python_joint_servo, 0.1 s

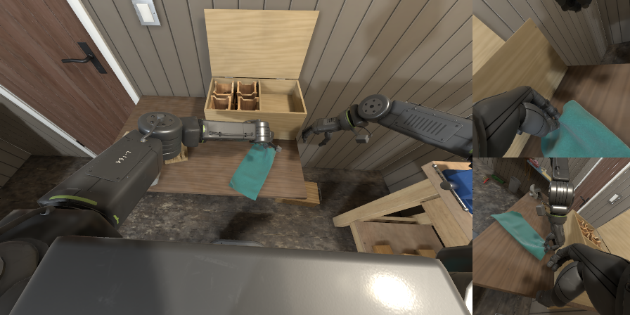R joints 88 65 -104 94 119 -49 -56, 508 -269 142, 0 0 -100, 34 94 0, 42, tips 13 12 104, 20 66 105, 6 67 105, -8 34 55, -18 33 50. L joints 73 3 -104 71 43 -49 63, 555 -110 40, 0 0 -100, -89 46 0, 0, tips 12 -34 104, 21 -41 105, 5 -39 104, -8 -36 47, -18 -35 43. Torso joints 757. Base. Head 3 57. Camera 124 1 613, 54 3 -84, 5 -100 0
right.servo_j([1.527, 1.130, -1.816, 1.639, 2.077, -0.848, -0.981])
right.gripper.move(0.042)
right.move_thumb(0.013, 0.012, 0.104)
right.move_index(0.020, 0.066, 0.105)
right.move_middle(0.006, 0.067, 0.105)
right.move_ring(-0.008, 0.034, 0.055)
right.move_little(-0.018, 0.033, 0.050)
left.servo_j([1.267, 0.053, -1.807, 1.243, 0.745, -0.852, 1.105])
left.gripper.move(0.000)
left.move_thumb(0.012, -0.034, 0.104)
left.move_index(0.021, -0.041, 0.105)
left.move_middle(0.005, -0.039, 0.104)
left.move_ring(-0.008, -0.036, 0.047)
left.move_little(-0.018, -0.035, 0.043)
torso.move(0.757)
base.move(0.000, 0.000, 0.000)
head.move(0.051, 1.002)

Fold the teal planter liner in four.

right.move_thumb(0.013, 0.011, 0.105)
right.move_index(0.020, 0.066, 0.106)
right.move_middle(0.005, 0.067, 0.105)
left.servo_j([1.246, 0.026, -1.809, 1.175, 0.746, -0.819, 1.082])
left.move_thumb(0.014, -0.048, 0.099)
left.move_index(0.017, -0.034, 0.102)
left.move_middle(0.005, -0.034, 0.101)
left.move_little(-0.018, -0.034, 0.043)
